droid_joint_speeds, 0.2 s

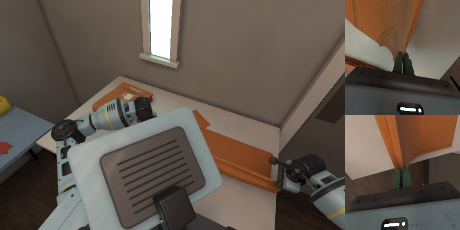R joints 148 59 -108 105 -84 83 -46, 539 -329 157, 19 1 -98, 98 1 19, 4. L joints 126 56 -80 106 88 -95 -41, 540 293 154, 19 -1 -98, -98 1 -19, 4. Torso joints 322. Base. Camera 14 -27 887, 67 26 -70, 41 -91 5

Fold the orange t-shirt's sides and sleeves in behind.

[-0.05, 0.21, -0.03, 0.40, -0.19, -0.10, 0.21, 0.99, -0.11, 0.19, 0.00, 0.38, -0.09, 0.10, 0.18, 0.98, 0.000, 0.000, 0.000, 0.00]
